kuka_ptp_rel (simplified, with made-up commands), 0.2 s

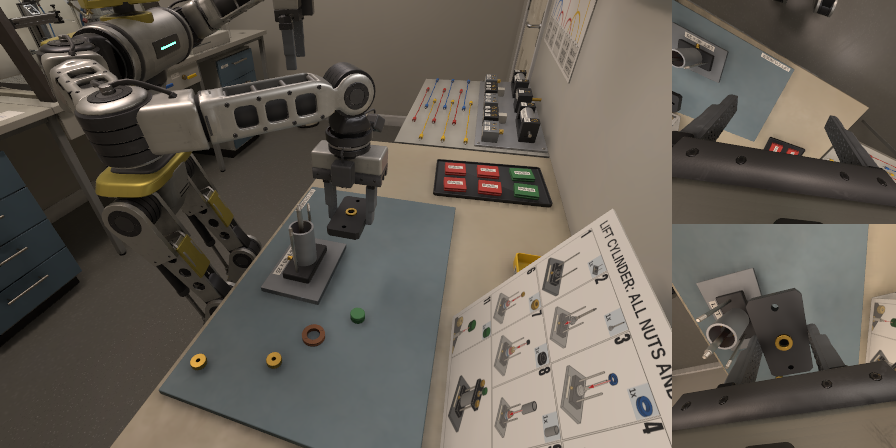R joints 85 50 -82 74 -94 92 -51, 529 -342 171, 0 0 -100, 97 -26 0, 56. L joints 113 8 -84 82 -69 102 -102, 403 -26 359, 0 0 -100, 0 100 0, 110. Torso joints 432. Base. Camera 553 -843 526, -8 80 -60, 100 7 -5

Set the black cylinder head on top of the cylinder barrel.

R: PTP_REL {A1 2.67, A2 3.70, A3 1.56, A4 7.87, A5 1.80, A6 4.27, A7 4.25}
R: GRIP(45.4)
